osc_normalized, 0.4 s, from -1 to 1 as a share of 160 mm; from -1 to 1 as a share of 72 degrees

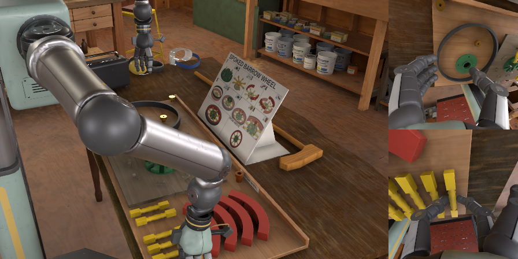R 276 -517 791, -20 -1 -98, -1 -100 1, 13, tips 0 -18 145, 23 102 129, 0 13 147, -23 103 129. L 476 409 957, -7 -23 -97, 6 -97 23, 64, tips 0 42 145, 23 -39 147, 0 -39 147, -23 -39 147. Base. Camera 20 -1168 1587, 34 80 -49, 92 -40 0

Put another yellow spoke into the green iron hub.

[0.000, -0.005, 0.032, 0.002, 0.001, 0.000, 1.00, 0.000, 0.011, -0.008, 0.000, -0.040, 0.034, 0.000, -0.020, -0.014, 0.000, -0.039, 0.031, 0.001, -0.005, 0.001, 0.000, 0.000, 0.000, -0.02, 0.000, 0.000, 0.000, 0.000, 0.000, 0.000, 0.000, 0.000, 0.000, 0.000, 0.000, 0.000, 0.000, 0.000, 0.000]
